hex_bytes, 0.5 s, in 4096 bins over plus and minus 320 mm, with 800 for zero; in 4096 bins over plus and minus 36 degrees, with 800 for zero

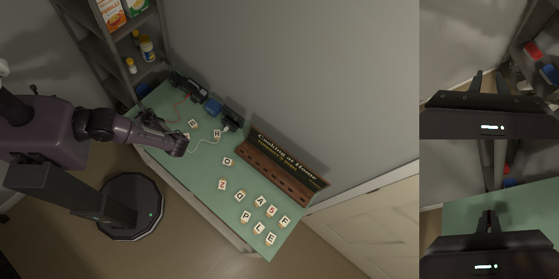R -388 1348 776, -46 67 58, 78 0 62, 6. L -890 1272 824, -20 72 66, 96 -1 30, 30. Base. Camera 1389, 2 91 41, 100 -2 0

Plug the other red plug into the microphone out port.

99B8716B35747F8A50FFF7FF8017FD800800800BA9800800800
